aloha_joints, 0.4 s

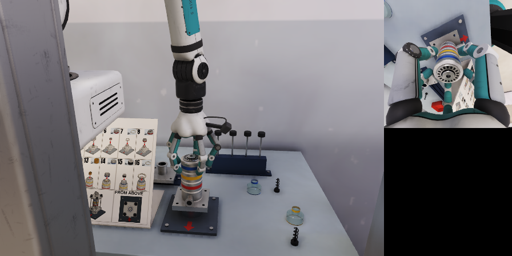R joints 33 39 129 0 12 -135, 378 -205 167, 0 0 -100, -21 98 0, 74, tips 0 -45 147, 43 -14 146, 26 36 146, -26 36 147, -42 -14 146. Torso joints 936. Base. Camera -326 -287 520, 94 11 -34, 11 -99 -1
[0.574, 0.673, 2.251, -0.003, 0.214, -2.353, 0.47, 0.000, -0.045, 0.147, 0.043, -0.014, 0.146, 0.026, 0.036, 0.146, -0.026, 0.036, 0.147, -0.042, -0.014, 0.146, 0.936, 0.000, 0.000, 0.000]

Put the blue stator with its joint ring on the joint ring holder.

[0.573, 0.673, 2.251, -0.006, 0.214, -2.350, 0.44, 0.000, -0.042, 0.147, 0.040, -0.013, 0.146, 0.025, 0.034, 0.146, -0.024, 0.034, 0.147, -0.040, -0.013, 0.146, 0.936, 0.000, 0.000, 0.000]
